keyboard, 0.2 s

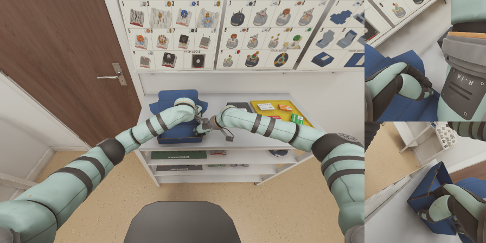R 95 525 355, 0 97 24, -100 0 1, 4, tips 12 33 104, 18 49 106, 2 50 105. L 87 467 410, 23 97 3, -31 10 -95, 2, tips 12 -32 105, 18 -47 106, 3 -47 105. Base. Head 0 45. Camera 549, 0 76 65, 100 0 0

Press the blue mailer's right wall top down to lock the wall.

R> x4 thumb -1 0 0 index -1 -1 -1 L> f8
